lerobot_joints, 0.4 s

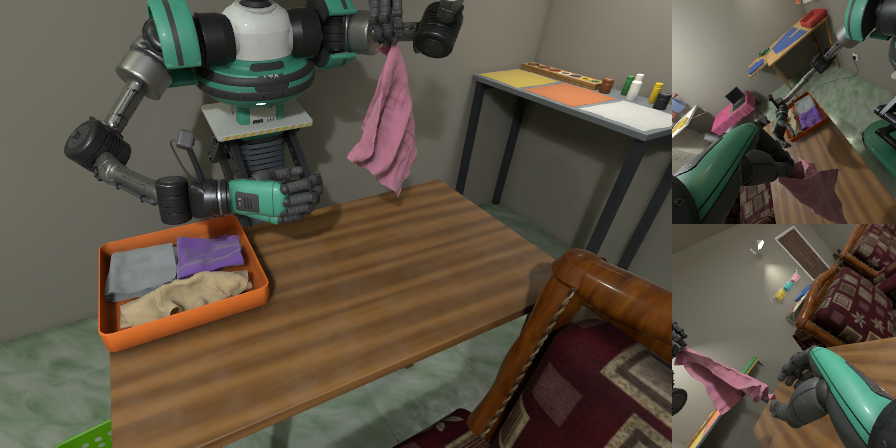R joints 46 45 -37 87 136 -52 7, 546 -87 206, -37 93 -6, 93 37 0, 29, tips 15 25 125, 21 68 125, 4 69 125, -13 69 122, -28 72 110. L joints 102 32 -46 82 107 -104 -28, 489 98 412, -1 0 -100, -4 100 0, 0, tips 15 -43 126, 21 -51 126, 4 -51 127, -13 -47 122, -28 -48 109. Torso joints 197. Base. Camera 1140 -333 541, -73 38 -56, 46 89 1
{"right_j1.pos": 46.2, "right_j2.pos": 44.5, "right_j3.pos": -36.5, "right_j4.pos": 87.2, "right_j5.pos": 136.4, "right_j6.pos": -52.3, "right_j7.pos": 7.2, "right_grip.pos": 30, "right_thumb_x.pos": 15.5, "right_thumb_y.pos": 24.8, "right_thumb_z.pos": 124.8, "right_index_x.pos": 20.9, "right_index_y.pos": 68.4, "right_index_z.pos": 125.5, "right_middle_x.pos": 4.2, "right_middle_y.pos": 69.1, "right_middle_z.pos": 125.1, "right_ring_x.pos": -12.5, "right_ring_y.pos": 69.3, "right_ring_z.pos": 121.6, "right_little_x.pos": -27.8, "right_little_y.pos": 71.6, "right_little_z.pos": 109.6, "left_j1.pos": 102.0, "left_j2.pos": 31.9, "left_j3.pos": -45.7, "left_j4.pos": 81.7, "left_j5.pos": 107.2, "left_j6.pos": -103.8, "left_j7.pos": -27.7, "left_grip.pos": 0, "left_thumb_x.pos": 14.6, "left_thumb_y.pos": -43.1, "left_thumb_z.pos": 125.5, "left_index_x.pos": 21.1, "left_index_y.pos": -50.8, "left_index_z.pos": 125.8, "left_middle_x.pos": 4.0, "left_middle_y.pos": -50.6, "left_middle_z.pos": 126.7, "left_ring_x.pos": -12.8, "left_ring_y.pos": -47.2, "left_ring_z.pos": 121.7, "left_little_x.pos": -28.0, "left_little_y.pos": -48.4, "left_little_z.pos": 109.1, "t1.pos": 197.4, "forward.pos": 0.0, "left.pos": 0.0, "turn_left.pos": 0.0}

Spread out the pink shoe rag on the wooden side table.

{"right_j1.pos": 49.5, "right_j2.pos": 41.8, "right_j3.pos": -37.7, "right_j4.pos": 82.5, "right_j5.pos": 136.0, "right_j6.pos": -56.0, "right_j7.pos": 6.9, "right_grip.pos": 30, "right_thumb_x.pos": 15.4, "right_thumb_y.pos": 25.0, "right_thumb_z.pos": 124.8, "right_index_x.pos": 20.9, "right_index_y.pos": 68.3, "right_index_z.pos": 125.5, "right_middle_x.pos": 4.1, "right_middle_y.pos": 69.0, "right_middle_z.pos": 125.1, "right_ring_x.pos": -12.6, "right_ring_y.pos": 69.2, "right_ring_z.pos": 121.6, "right_little_x.pos": -27.6, "right_little_y.pos": 72.3, "right_little_z.pos": 109.6, "left_j1.pos": 103.9, "left_j2.pos": 31.1, "left_j3.pos": -48.3, "left_j4.pos": 77.8, "left_j5.pos": 112.0, "left_j6.pos": -106.0, "left_j7.pos": -36.3, "left_grip.pos": 0, "left_thumb_x.pos": 16.6, "left_thumb_y.pos": -58.4, "left_thumb_z.pos": 120.7, "left_index_x.pos": 19.9, "left_index_y.pos": -40.6, "left_index_z.pos": 121.7, "left_middle_x.pos": 4.6, "left_middle_y.pos": -45.2, "left_middle_z.pos": 124.0, "left_ring_x.pos": -12.8, "left_ring_y.pos": -47.7, "left_ring_z.pos": 121.7, "left_little_x.pos": -27.9, "left_little_y.pos": -49.0, "left_little_z.pos": 109.3, "t1.pos": 197.3, "forward.pos": 0.0, "left.pos": 0.0, "turn_left.pos": 0.0}
